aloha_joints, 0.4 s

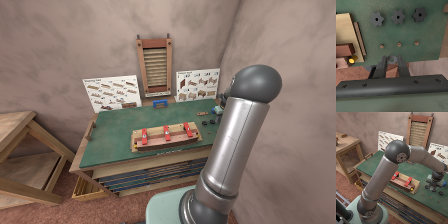R joints 33 27 -5 103 3 51 -38, 448 -300 154, 0 0 -100, -1 -100 0, 23. Torso joints 572. Base. Camera 14 135 718, 71 -14 -69, -19 -98 0
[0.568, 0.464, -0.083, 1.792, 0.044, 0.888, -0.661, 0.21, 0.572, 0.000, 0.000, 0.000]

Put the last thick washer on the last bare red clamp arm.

[0.381, 0.350, -0.053, 1.977, 0.024, 0.820, -0.439, 0.00, 0.572, 0.000, 0.000, 0.000]
